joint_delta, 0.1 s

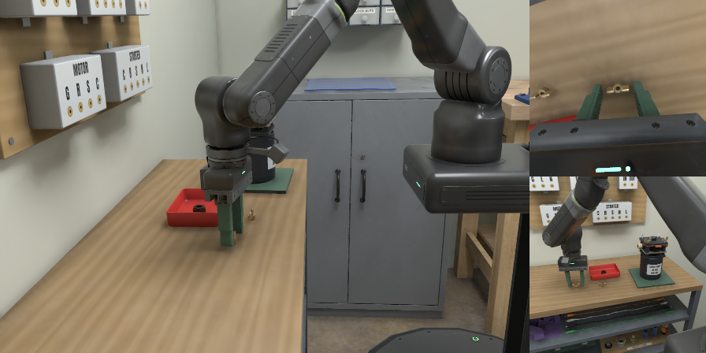R joints -40 57 72 0 51 52, 544 329 21, 0 0 -100, 20 98 0, 44. Torso joints 458. Camera 439 1136 370, 6 -95 -30, -100 -5 -3

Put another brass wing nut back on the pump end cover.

R500504500500495500500
